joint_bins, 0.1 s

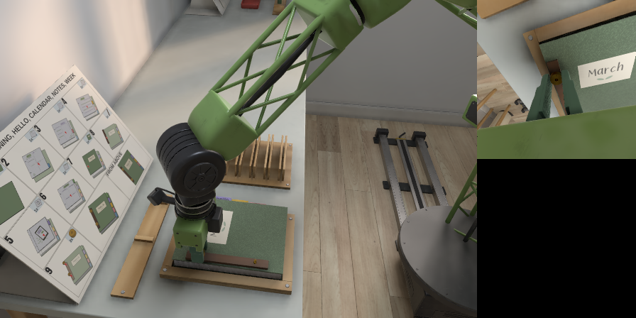R joints -6 57 73 0 49 -145, 1039 106 42, 0 0 -100, -48 -88 0, 19. Torso joints 634. Base. Camera 1116 551 659, -25 -72 -64, -95 32 1

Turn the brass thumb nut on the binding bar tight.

128 128 128 128 128 158 0 128 128 128 128
